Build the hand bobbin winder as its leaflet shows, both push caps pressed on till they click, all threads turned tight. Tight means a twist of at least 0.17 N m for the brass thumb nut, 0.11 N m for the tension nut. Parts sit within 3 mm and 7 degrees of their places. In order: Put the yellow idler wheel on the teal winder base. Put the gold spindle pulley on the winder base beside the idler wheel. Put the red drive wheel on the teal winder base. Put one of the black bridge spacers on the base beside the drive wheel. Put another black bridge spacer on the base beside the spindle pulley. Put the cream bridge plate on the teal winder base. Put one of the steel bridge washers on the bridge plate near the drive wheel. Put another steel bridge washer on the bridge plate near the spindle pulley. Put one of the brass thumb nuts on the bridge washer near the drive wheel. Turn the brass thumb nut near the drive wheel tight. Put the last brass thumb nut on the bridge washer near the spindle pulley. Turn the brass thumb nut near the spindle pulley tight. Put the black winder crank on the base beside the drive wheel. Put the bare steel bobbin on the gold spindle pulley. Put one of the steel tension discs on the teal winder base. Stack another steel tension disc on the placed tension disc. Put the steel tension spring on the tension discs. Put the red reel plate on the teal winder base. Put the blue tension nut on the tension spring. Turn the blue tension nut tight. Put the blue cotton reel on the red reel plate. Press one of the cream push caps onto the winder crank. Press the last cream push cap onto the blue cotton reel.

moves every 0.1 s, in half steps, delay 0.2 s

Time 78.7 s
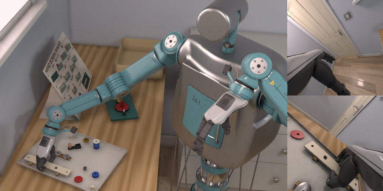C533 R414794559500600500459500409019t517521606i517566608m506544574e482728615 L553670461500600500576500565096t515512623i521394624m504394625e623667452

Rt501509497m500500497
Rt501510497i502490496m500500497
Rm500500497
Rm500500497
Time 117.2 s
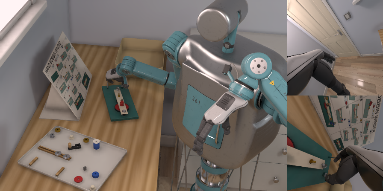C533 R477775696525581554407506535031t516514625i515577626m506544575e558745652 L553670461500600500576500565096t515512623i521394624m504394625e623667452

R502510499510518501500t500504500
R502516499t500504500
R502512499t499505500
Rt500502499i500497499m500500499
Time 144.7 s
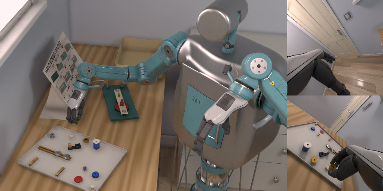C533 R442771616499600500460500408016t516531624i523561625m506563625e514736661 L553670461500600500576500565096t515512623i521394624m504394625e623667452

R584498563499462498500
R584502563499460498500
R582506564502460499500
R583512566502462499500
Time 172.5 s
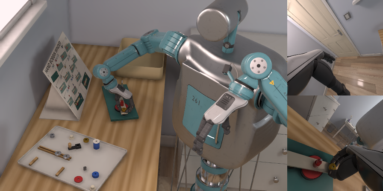C533 R488782651500600500595500469019t515530624i524563625m506564625e518708684 L553669461500600500576500565096t515512623i521394624m504394625e623667452

R500500500500622500500t501512497
R500500500500622500500
R500498500501622502500e620520476
R500498500501620502500e624536451
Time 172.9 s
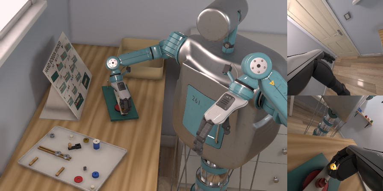C533 R488783651500600500525500403018t515530624i525562625m507563625e545718683 L553670461500600500576500565096t515512623i521394624m504394625e623667452

R500498500500620500500
R499498498498622501500
R500498500498622501500
R502496499500620500500t501506498i499497499m500497498
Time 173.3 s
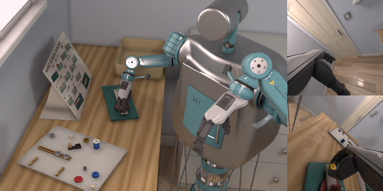C533 R488782651500600500441501420018t515530624i525563625m507563625e570724671 L553670461500600500576500565096t515512623i521394624m504394625e623667452

R502496499500616500500t500499500i500499500m500499500e562528415
R499496498501580502500i500501500m500501500e535494473
R497496499499500503500t500499500i500501500m500501500e493438570
R500500500500430500500t500499500i500502500m500502500e449400630
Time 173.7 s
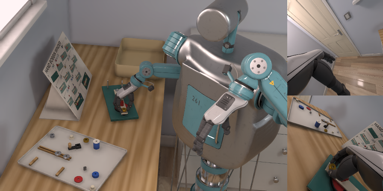C533 R488782650500600500401500484020t515529624i525563625m507564626e583728657 L553670461500600500576500565096t515512623i521394624m504394625e623667452

R501504502499400498500t500499500i500503500m500503500e416394632
R499504503499394498500t500496500i500505500m500504500e413442586
R499504503499390498500i499504500e422518528
R499502498500382500500e422564496
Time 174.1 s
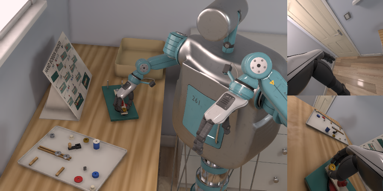C533 R488782651500600501428501431025t515527625i525566625m507567625e570711680 L553670461500600500576500565096t515512623i521394624m504394625e623667452

R499500498498376501500t500499500e402546505
R498500501499374498500
R498500501501376497500
R499500498501376497500
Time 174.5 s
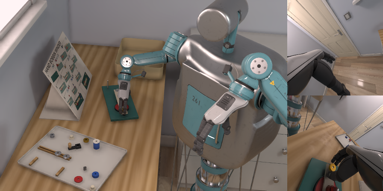C533 R488783651499600500495500400030t515524625i524569625m507569625e557719680 L553670461500600500576500565096t515512623i521394624m504394625e623667452

R500498500501376497500
R500498500502378499500t500502500i500499500m500499500
R500500500500378500500t500506500i500495500m500495500
R500500500500378500500
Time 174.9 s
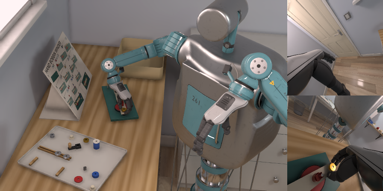C533 R488783651499600500582500443030t515524625i524569625m507569625e527712685 L553670461500600500576500565096t515512623i521394624m504394625e623667452

R500500500502378499500t500506500i500495500m500495500
R500498500502380499500t500505500i500495500m500495500
R499498498500440500500t500503499i500498499m500498499
R500500500500536500500t500507497i499496498m499496498
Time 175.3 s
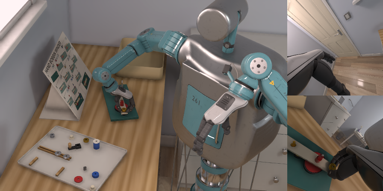C533 R488783651500600500598500517021t515529625i524564626m507564626e514707684 L553670461500600500576500565096t515512623i521394624m504394625e623667452

R498500501500602500500t501512496i499494498m499494497
R500500500499622498500t501512496e573536512
R500500500498624501500t502512497
R500498500500622500500i499494498m500494498
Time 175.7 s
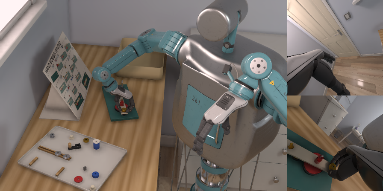C533 R488783651500600500599500489018t514531624i524564625m506564625e515708684 L553670461500600500576500565096t515512623i521394624m504394625e623667452

R502498499500622500500
R502500499500622500500
R502498499500622500500
R502498499500622500500
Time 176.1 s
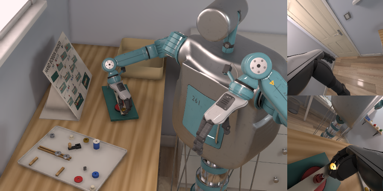C533 R488783651500600500553500415018t515530624i524563625m506563625e534715685 L553670461500600500576500565096t515512623i521394624m504394625e623667452

R502498499500620500500
R502496499500620500500
R502496499501622502500
R502496499501622502500
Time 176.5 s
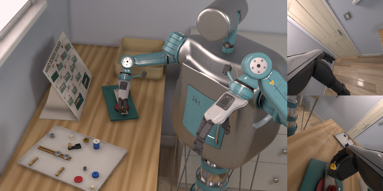C533 R488783651501600500468500405018t514530624i524563625m506563625e558721679 L553670461500600500576500565096t515512623i521394624m504394625e623667452

R501496497501620502500t501505499i499497500m500497499
R501496497501618502500t500499500i500499500m500499500e563540400
R499494498499568503500t500498500i500500499m500501500e531494478
R497496499499480503500t500498500i500501499
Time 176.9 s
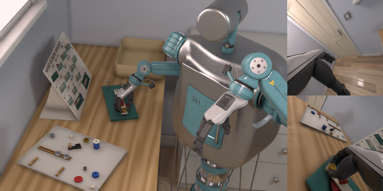C533 R488783651501600500403501475019t514530624i524564626m506564626e582729657 L553670461500600500576500565096t515512623i521394624m504394625e623667452

R499500498500414500500t500498500i500502500m500502500
R500504500502394499500t500497500i500504501m500503500e416402625
R500504500502390499500t500497500m500504500e416466567
R499502498500386500500i500503500e422534516
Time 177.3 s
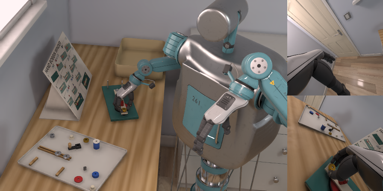C533 R488782651500600500414500448023t514528624i525565625m506565626e578717672 L553669461500600500576500565096t515512623i521394624m504394625e623667452

R498500497498384501500e417562496
R497500499498384501500t501499500e402536509
R497500499500384500500i499501500
R499500498501382497500
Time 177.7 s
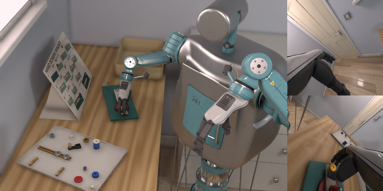C533 R488783651499600500488500401029t514525624i525569625m506569626e556720680 L553670461500600500576500565096t515512623i521394624m504394625e623667452

R500502500501382497500
R500500500502384499500
R500500500500404500500
R498500501502446499500
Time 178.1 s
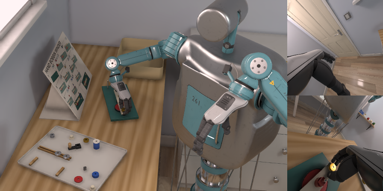C533 R488783650500600500567500425030t515525624i524569625m506569626e533715685 L553670461500600500576500565096t515512623i521394624m504394625e623667452

hold
hold
hold
R503498501
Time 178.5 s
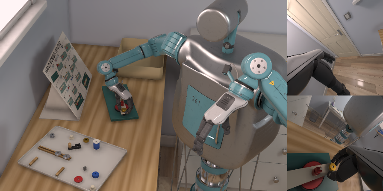C533 R488783651500600500582500443030t515525624i524569625m506569626e527713685 L553670461500600500576500565096t515512623i521394624m504394625e623667452

Rt500503500i500498500m500496499
Rt500505500i500496500m500494499
Ri500496500m500494500
Rt500505500i500495500m500495500
Rt500499500i500495500m500501500
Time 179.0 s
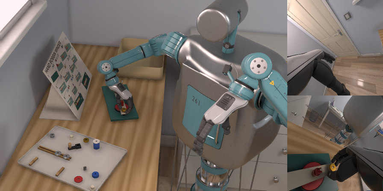C533 R488782651500600500582500443023t515528624i524567625m506565625e527713685 L553670461500600500576500565096t515512623i521394624m504394625e623667452

Rt500499500i500495500
Rt500502500i500500499m500498500
Rt501513497i499496498m500493498
Rt502519495i499493498m500490497
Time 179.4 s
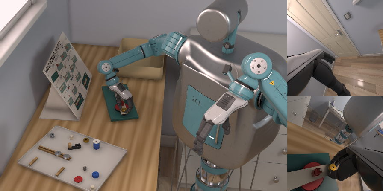C533 R488782651500600500582500443021t515527625i524563626m506565625e527713685 L553670461500600500576500565096t515512623i521394624m504394625e623667452

Rt501516495i499493498m500492497
R500498500500506500500t501517494i499492497m499491496
R500500500500540500500t502520493i498490497m499489495
R500500500498578501500
R500500500498594501500t502521493
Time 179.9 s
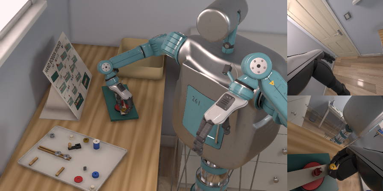C533 R488782651500600500581500442018t515530624i524562625m507563625e528713685 L553670461500600500576500565096t515512623i521394624m504394625e623667452

R499500498500592500500
R499500498500580500500
R499500498500566500500
R500500500500540500500t502520493
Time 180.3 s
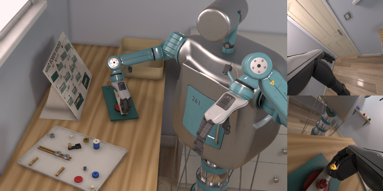C533 R488783651500600500527500404017t515530624i524562625m506562625e547719682 L553670461500600500576500565096t515512623i521394624m504394625e623667452

Rt502522493
R497500499t503523492i499490496m500488495
Rt503526490i498488496m499487494
Rt504528488i498487495m499485493
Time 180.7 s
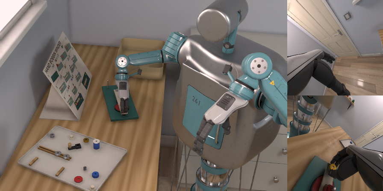C533 R488783651500600500502500400017t514530624i524562625m506563625e552720681 L553670461500600500576500565096t515512623i521394624m504394625e623667452

hold
Rt502517495i499492498m500491497
Rt500503500i500499500m500498500
Rt500499500i500501500m500501500
Rt500499500i500502500m500502500
Rt500499500i499502500m500502500
Rt500498500i499502500m500503500
Rt500495500i499506500m500505500
Ri500506500
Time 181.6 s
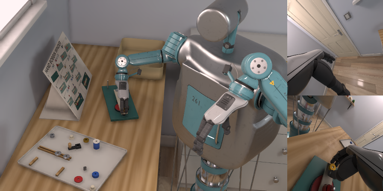C533 R488782651500600500503500400022t515528625i524564625m506565626e552720681 L553670461500600500576500565096t515512623i521394624m504394625e623667452

Ri500504500
Rt500499500
hold
hold
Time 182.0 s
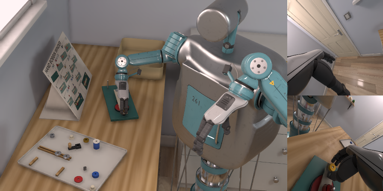C533 R488783651500600500503500400031t515523624i524570625m506569626e552720681 L553670461500600500576500565096t515512623i521394624m504394625e623667452

R503500501500454500500
R504500503500414500500
R499498503500432500500
R498498501500472500500
hold
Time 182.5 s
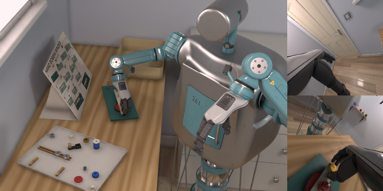C533 R488783651500600500539500408031t515523625i524570625m506569626e544718683 L553670461500600500576500565096t515512623i521394624m504394625e623667452

hold
hold
R499502498t501501500
Rt501504500i500498500m501497500
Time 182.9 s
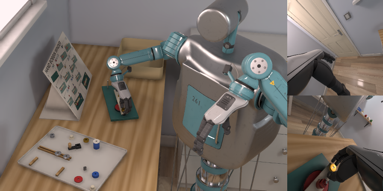C533 R488782651500600500544500410031t515523625i524570625m506569626e541717684 L553670461500600500576500565096t515512623i521394624m504394625e623667452

R499500498t500506500i500495500m501495500
Rm500495500
Rt500505500i500495500m500494500
Rt500500499i500495500m500494500
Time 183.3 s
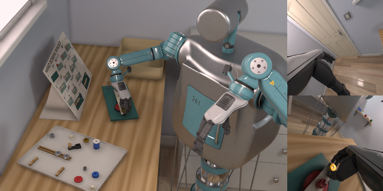C533 R488782651500600500544500410023t515528625i524566625m507565626e540717684 L553670461500600500576500565096t515512623i521394624m504394625e623667452

Rt500499500i500495500m500499500
Rt500502499i500499500m500498499
Rt501514497i499496498m499494497
Rt502525492i498492496m499489495
Rt502522493i498491497
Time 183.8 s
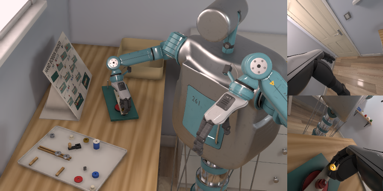C533 R488782651500600500544500410019t515528624i524563625m506563626e540717684 L553670461500600500576500565096t515512623i521394624m504394625e623667452

R500500500500504500500
R502500499500526500500
R502498499500550500500
R500498500500562500500
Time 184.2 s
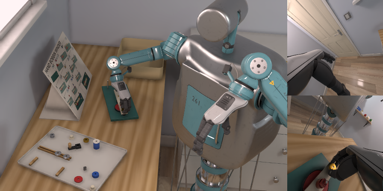C533 R488783651500600500537500407017t515531624i524562625m506562625e542718683 L553670461500600500576500565096t515512623i521394624m504394625e623667452

R499498498500562500500
R499498498498558501500e556506485
R500498500498552501500
R500498500500546500500t504523492i499490497m500488495
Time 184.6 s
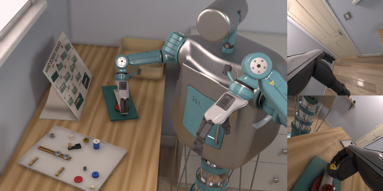C533 R488783651500600500499500400017t514530624i524562625m506562625e552720681 L553670461500600500576500565096t515512623i521394624m504394625e623667452

R499498498500538500500t505526490i498489496m500486494
R499498498500524500500t506528489i498487495m499484493
hold
hold
